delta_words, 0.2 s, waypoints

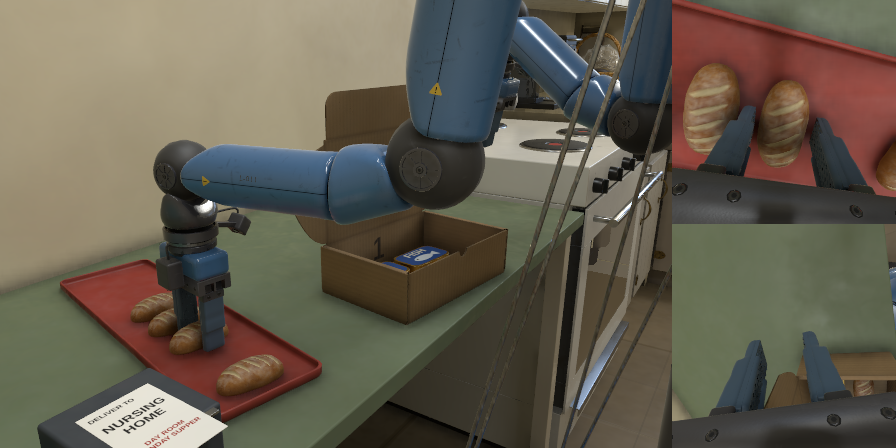R 275 180 1142, -13 97 21, 69 24 -68, 36. L -191 371 711, 0 100 0, 70 0 -72, 53. Base. Camera 1172, -1 30 95, 100 2 0

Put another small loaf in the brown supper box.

R right 0 L up 1 tipaway 0 close 3
